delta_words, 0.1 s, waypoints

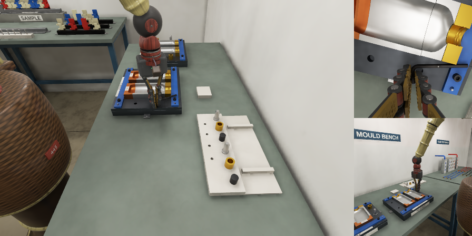R -86 426 571, -1 100 0, 95 1 32, 6. Camera 481, 0 67 74, 100 1 0

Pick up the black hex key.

R up 1 ccw 1 close 5
